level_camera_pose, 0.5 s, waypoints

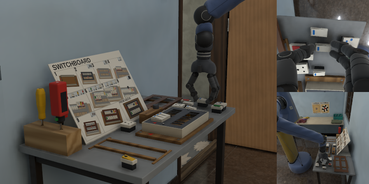R 278 420 1620, 0 100 0, 85 0 -53, 39, tips 0 -32 176, 15 30 178, -15 30 178. Camera 467, 0 23 97, 100 2 0
R570605655500600500585500447039t500500500i500500500m500500500

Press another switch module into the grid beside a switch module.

R559596640500600500585500447025t500507498i500495498m500494499
